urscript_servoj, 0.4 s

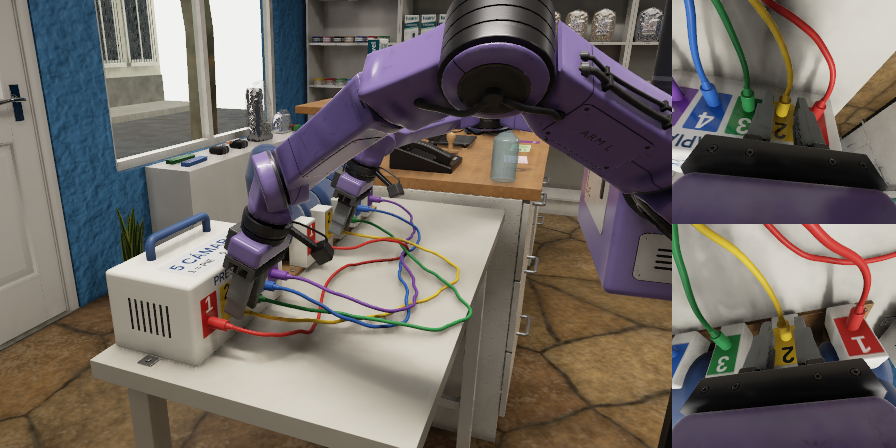R joints 93 38 83 97 47 90 -140, 588 -141 68, 34 -3 -94, 9 100 0, 28. L joints 129 31 30 92 -53 -48 48, 620 243 68, 34 -3 -94, 8 100 0, 28. Torso joints 669. Base. Camera 272 877 428, 29 -90 -32, -95 -30 0
servoj([1.6295, 0.6677, 1.4438, 1.6894, 0.8166, 1.5778, -2.4499]) # right
rq_move(179) # right
servoj([2.2503, 0.5418, 0.5243, 1.6012, -0.9326, -0.8296, 0.8407]) # left
rq_move(179) # left
set_torso([0.669])
set_base([0.000, 0.000, 0.0000])

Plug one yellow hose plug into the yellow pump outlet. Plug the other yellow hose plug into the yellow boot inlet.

servoj([1.7812, 0.7299, 1.4671, 1.8442, 0.8749, 1.7283, -2.4577]) # right
rq_move(82) # right
servoj([2.4860, 0.6274, 0.5006, 1.7682, -0.8477, -0.9676, 0.8719]) # left
rq_move(87) # left
set_base([0.000, 0.000, 0.0002])
